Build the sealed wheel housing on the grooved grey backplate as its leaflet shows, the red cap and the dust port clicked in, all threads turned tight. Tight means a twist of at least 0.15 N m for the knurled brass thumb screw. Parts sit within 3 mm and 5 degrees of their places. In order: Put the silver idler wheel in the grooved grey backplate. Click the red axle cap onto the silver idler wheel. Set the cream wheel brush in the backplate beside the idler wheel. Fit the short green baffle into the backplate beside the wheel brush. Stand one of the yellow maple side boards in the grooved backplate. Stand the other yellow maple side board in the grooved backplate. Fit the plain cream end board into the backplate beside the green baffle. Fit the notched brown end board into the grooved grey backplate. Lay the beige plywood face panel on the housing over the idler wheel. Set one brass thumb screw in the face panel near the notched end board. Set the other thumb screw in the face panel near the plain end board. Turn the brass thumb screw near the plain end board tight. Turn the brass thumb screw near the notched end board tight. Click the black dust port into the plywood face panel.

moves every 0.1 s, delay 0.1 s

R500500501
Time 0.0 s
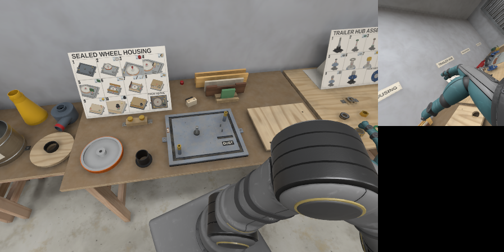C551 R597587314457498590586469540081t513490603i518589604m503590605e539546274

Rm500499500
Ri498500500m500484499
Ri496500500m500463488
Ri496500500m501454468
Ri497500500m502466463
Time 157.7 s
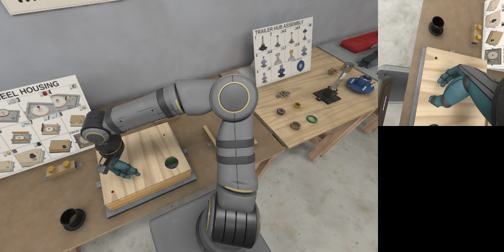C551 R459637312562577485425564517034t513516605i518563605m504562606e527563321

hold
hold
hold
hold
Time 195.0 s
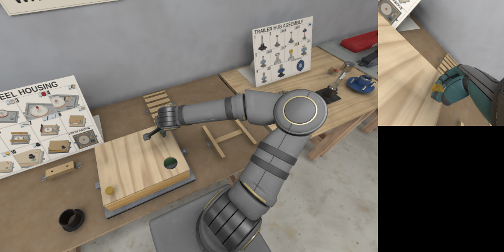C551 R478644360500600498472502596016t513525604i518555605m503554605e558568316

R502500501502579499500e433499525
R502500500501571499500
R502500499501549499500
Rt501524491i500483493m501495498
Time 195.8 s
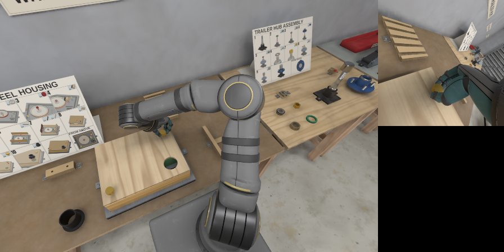C551 R478645360500600500570500572017t514524604i519554605m504553605e532567324

R502500500500499500500t500513496i498491497m500497499
Rt500502500i499498500m500499500
R502500500500496500500t500499500i500501500m500501500
R501500499500491500500t500499500i501501500m500502500
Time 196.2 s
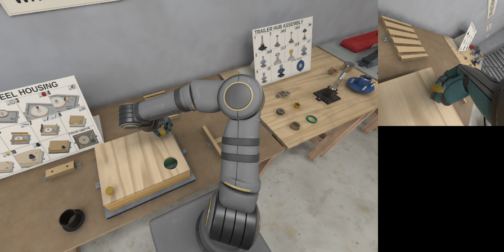C551 R478645360500600500569500572019t514522605i519555606m504553605e532567324

R501501500500480500500t500499500i500502500m500503500e515496494
R501500500500461500500t499498500i500502500m500503500
R501500500500444500500t499495500i500505500m500505500e546495483
R501499500500432500500t499496500i499504500
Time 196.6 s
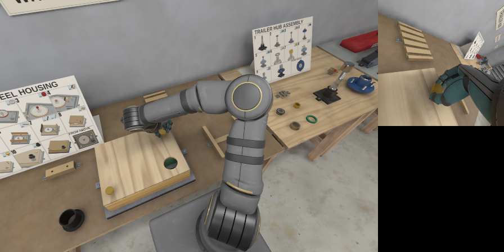C551 R478645360500600500550500587024t514520605i519557606m503557605e536566322

R500499500500427500500t499498500e566510480
R500499500500426500500t499500500
R500499500500426500500
R500498500501428501500e557540491
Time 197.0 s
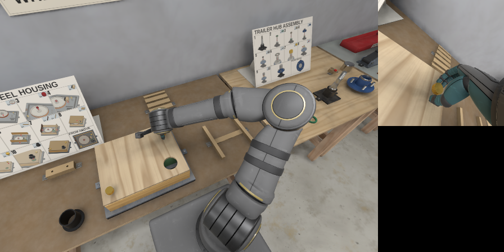C551 R478645360501600499476501597030t513518605i518561606m503560605e554567316

R500498501501430502500
R500498502501431502500
R500498503501432502500e525576521
R500499502500429501500
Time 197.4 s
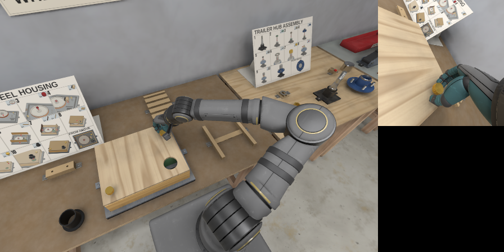C551 R478645360501600500417501555030t513518605i518561606m503560605e570580315

R499500500500427501500
R499500499500425501500e472556538
R499500499500424501500
R500500499500424501500
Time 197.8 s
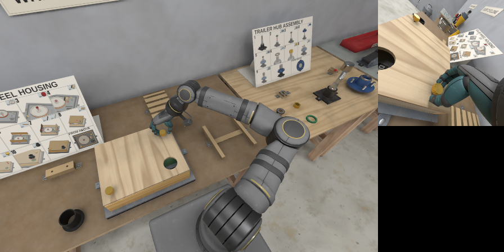C551 R478644360501600500402501482030t513518605i518561606m503560605e570602324

R500500500500424501500e440513536
R500500500500424500500
R499499500500424500500e435485524
R499499500500424500500e435467516
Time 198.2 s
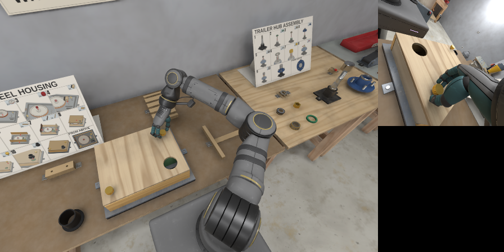C551 R478644360499600500445500417030t513518605i518561606m503560605e554608335

R499498500500427499500e438457508
R500497501501445499500e454463502
hold
R501497501501486500500
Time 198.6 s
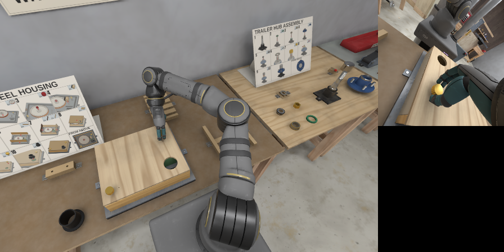C551 R478644359500600499513499401030t513518605i518561606m503560605e536598339

hold
R501499500500499500500
R500500500
Rt500503500i500496500m500498501
R500500500500501500500t500506500i500494500m500496500
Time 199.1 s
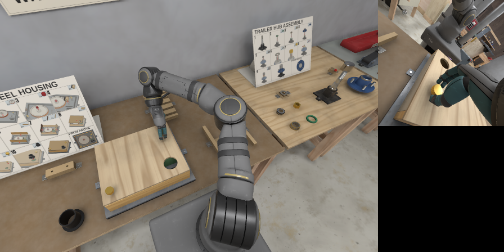C551 R478644359500600500520500402030t513518605i518561606m503560605e533596339

R500500500500502500500i500494500m500495500e500495499
R501500500500504500500t500505500i500495500m500495500e501491498
R501500500500505500500t500504499i499496499m500499500e502490497
R501500500500511500500t501515496i499491497m500497499e506489496
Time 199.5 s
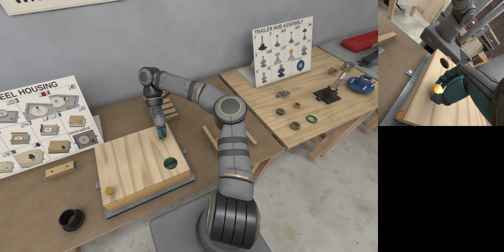C551 R478644359500600500519500402021t513521605i518555606m504555605e533595339

R500499500500519500500t503524491i499485494m500495497e510487495
R500499500500536500500t504527490i499483494m500494497
R500499500500553500500t504527489i499482493m500493497
R500499500500566501500
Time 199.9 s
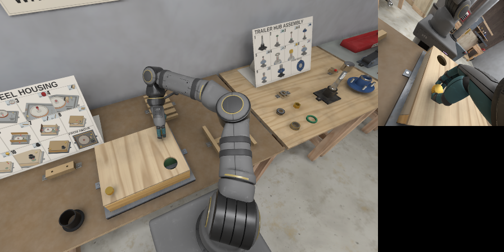C551 R478644359500600500502500400017t512524604i518554605m503554604e535591337

R500499500500572501500t504524491i499483494
R500499500500575501500m501494498
R500499500500576500500
R500499500500576501500i498482493
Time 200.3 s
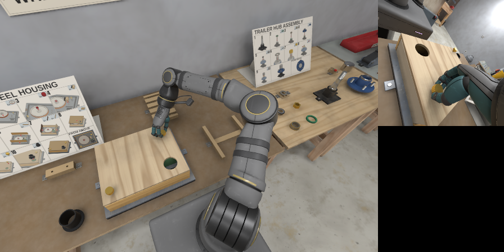C551 R478644360500600501435501424017t512524604i518554606m503554604e551585331

R500499500500576501500i498483494
R500499500500576501500t504522492i499484494
R500499500500576501500
R500500500500576501500t503521493m500494498
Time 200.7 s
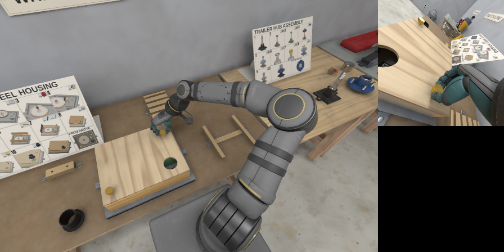C551 R478644359501600500400501495017t512524604i518554606m504554605e559569316

R501501500500573500500i499485495
R501500500501555500500
R501499501501533500500t505519494m500494498
hold
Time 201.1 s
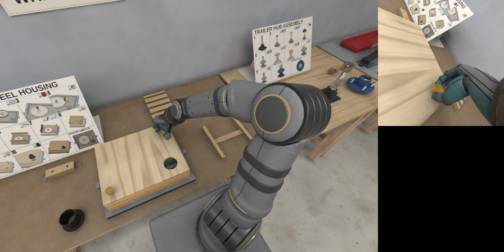C551 R478645360501600499425501566017t511525604i519554606m503554605e539550297

Rt504518494i498485495
Rt503517494i498485495m501495498
hold
Rt502514496i498488496m500496499
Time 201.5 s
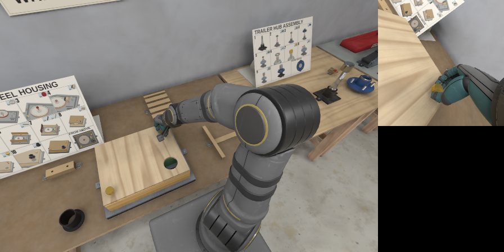C551 R478644360500600500434500575017t513525604i519554606m503554605e533548293

Rt501505499i499495499m500498500
R501499500500497500500t500499500i500501500m499500500
R501500500500492500500t500499500m500501500
R500500500500485500500t500498500i500501500m500502500
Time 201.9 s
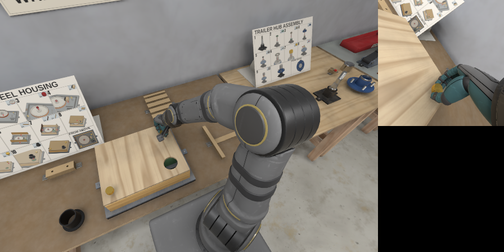C551 R478644360500600500434500575019t513523605i519556606m503555605e534548293

R499500500500468499500t500498500i500501500m500502500
R499499500500451499500t500495500i500505500m500505500
R500498501500437500500i499505499m500505500
R501498502500431501500i499502499
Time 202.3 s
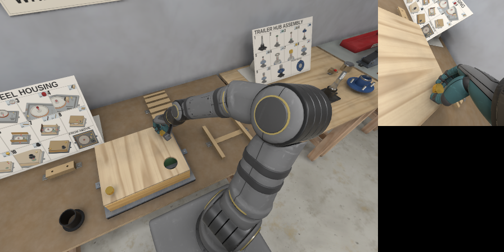C551 R478645359501600500417501556025t513521604i519559606m503558605e545552301

R502499502500429501500t499499500m500501500
R501501502500428501500m500499500
R501501501500428500500
R501502500500428500500
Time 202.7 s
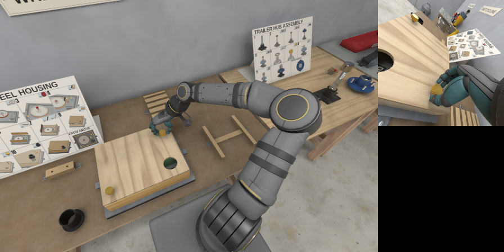C551 R478644360500600501401500485030t513518604i518561605m503561605e560573318

R501501499499428500500
R500501499499427500500
R500500499499427499500
R499499500500427499500
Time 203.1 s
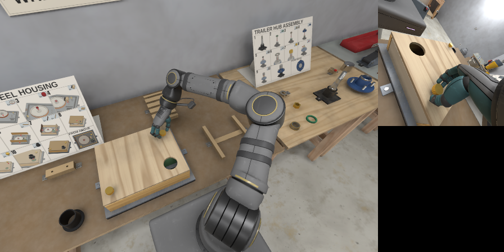C551 R478645360499600500440500420030t512518604i518561605m503560605e550586332

R500499499500428499500
R500499500500430499500e447495504
R500498499500447499500
R499497500500468499500
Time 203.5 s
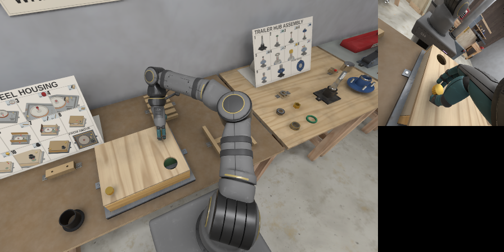C551 R478645359499600500513500401030t512518604i518561605m503560605e533590337

hold
hold
hold
hold
